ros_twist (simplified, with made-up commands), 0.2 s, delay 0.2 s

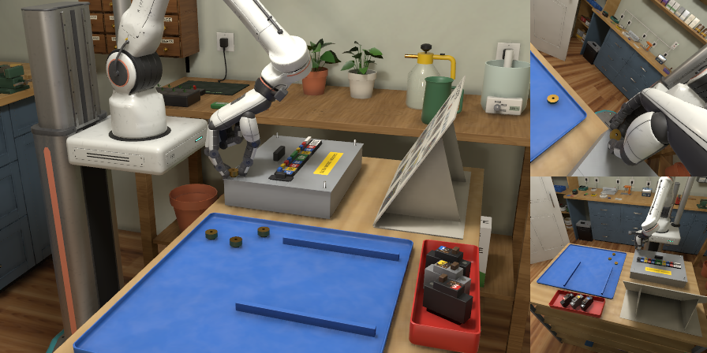R 406 -157 94, -1 -1 -100, -96 -27 1, 17, tips 21 45 176, 34 84 178, 8 82 177, -14 58 82, -30 58 74. Base. Camera 950 -1406 599, -32 87 -36, 94 34 -2

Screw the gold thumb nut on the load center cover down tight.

twist: {linear: {x: 0.000, y: 0.001, z: 0.002}, angular: {x: -0.01, y: 0.00, z: -2.00}}
gripper: {position: 0.002}
thumb: {thumb_x: 0.000, thumb_y: 0.000, thumb_z: 0.000}
index: {index_x: 0.000, index_y: 0.000, index_z: 0.000}
middle: {middle_x: -0.002, middle_y: -0.005, middle_z: -0.001}
ring: {ring_x: 0.000, ring_y: 0.000, ring_z: 0.000}
little: {little_x: 0.000, little_y: 0.000, little_z: 0.000}
cmd_vel: {linear: {x: 0.000, y: 0.000}, angular: {z: 0.00}}
